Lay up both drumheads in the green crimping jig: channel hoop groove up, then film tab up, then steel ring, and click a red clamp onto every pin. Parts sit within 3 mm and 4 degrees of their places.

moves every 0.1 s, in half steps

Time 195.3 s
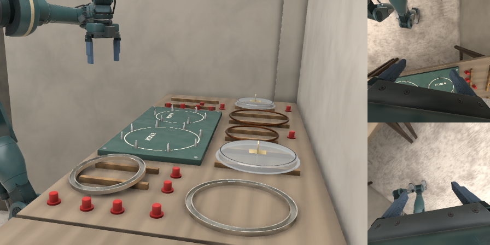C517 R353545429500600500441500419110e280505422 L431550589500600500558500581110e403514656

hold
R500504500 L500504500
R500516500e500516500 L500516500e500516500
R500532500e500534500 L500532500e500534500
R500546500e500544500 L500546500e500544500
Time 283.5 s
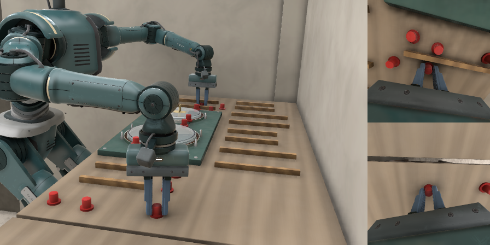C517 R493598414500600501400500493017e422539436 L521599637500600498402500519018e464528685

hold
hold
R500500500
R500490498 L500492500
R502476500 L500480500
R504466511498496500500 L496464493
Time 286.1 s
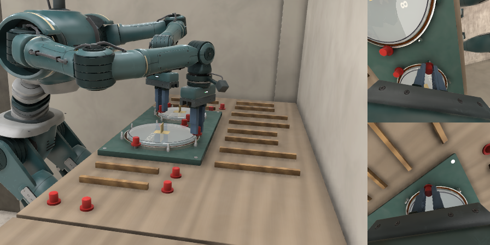C517 R514586505499600500445499417016e456537459 L484587567499600499424500565017e492519641

hold
hold
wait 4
L502500500
hold
hold
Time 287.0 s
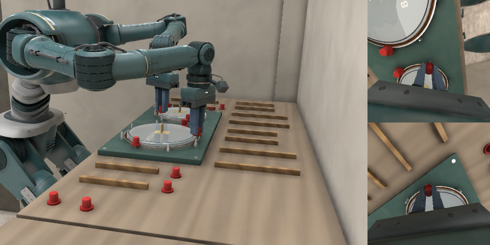C517 R514586505499600500444499417016e456537459 L484587567499600499424500565017e492519641

hold
R498508500 L502510500
R496518499 L502518500
R496528499 L502526500
R500530500 L500528500
R500532500 L501532502
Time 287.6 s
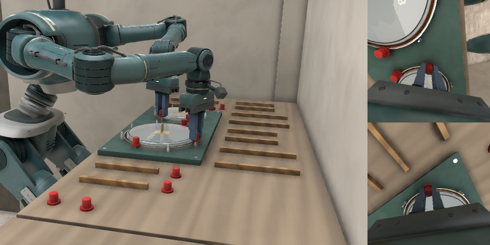C517 R513591505499600500444499417016e456539458 L484591567499600499424500565017e493522641

R500532500 L501532502
R500534500 L503532503
R500542500 L503538503
L503540503
hold
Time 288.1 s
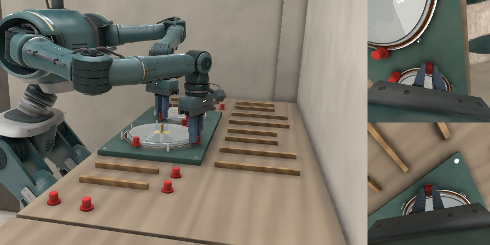C517 R513592505501600499444500417016e456540458 L484592567500600499424501565017e493523640

hold
R500530500 L503530503
R500518500 L503518503e500500500
R500508500 L503506503
R500498500 L503498503
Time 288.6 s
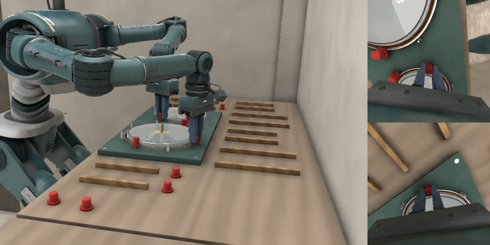C517 R513592505499600500444500417016e456540458 L484592567499600499424500565017e493522640

R500496500 L503496503
hold
hold
R502496500500500500510 L503496503500500500510
R500496500500500500507 L503496503500500500507
hold
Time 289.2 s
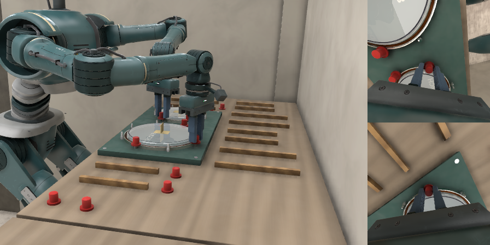C517 R513591505500600500444500417023e455539458 L484592567499600499424500565024e493522641

L500500500
R500494500 L500494500
R502482500 L498482500
R501472496 L500472502
R497468487500502500500 L500468510500498500500
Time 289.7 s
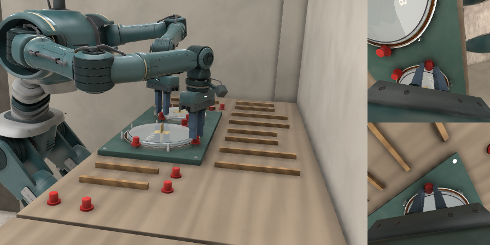C517 R513588505499600500444500417023e456538458 L484588567499600499424500565024e493520641

R491470467500506500500 L501468531500492500500
R484474437500510500500 L500474560500486500500
R478482411500516500500 L502484587500480500500
R475490398500518500500 L503490601502476500500
R474494393500518500500 L504494608502476500500e440502605
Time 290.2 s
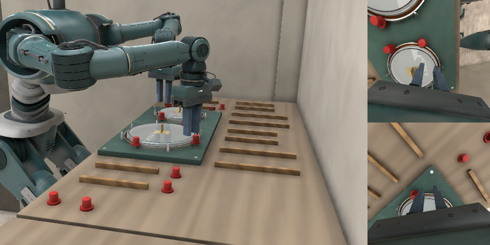C517 R509582487500600500436500423023e446535449 L485582584500600499416500554024e485518659

R474498391500518500500 L505496610502476500500e431508603
R474500391500520500500 L505500610500474500500e419512598
R474504391500520502500 L503504610501474502500
R474508393500518502500 L504508608501474502500
R473512395500518500500 L504510606502476500500
